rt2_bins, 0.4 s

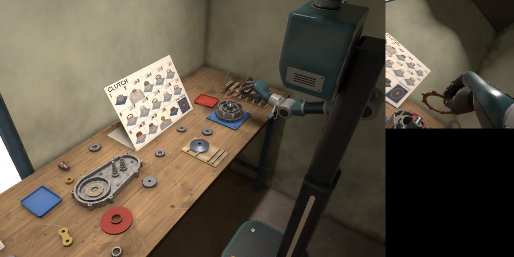R 365 -253 163, 91 -8 -41, 41 6 91, 0, tips 16 39 124, 24 52 126, 7 52 126, -10 43 56, -22 42 51. Base. Camera -135 881 861, 45 -65 -61, -81 -58 2

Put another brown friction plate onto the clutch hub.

0 126 136 111 139 79 136 255 128 128 128 128 128 128 128 128 128 128 128 128 128 128 128 128 128 128
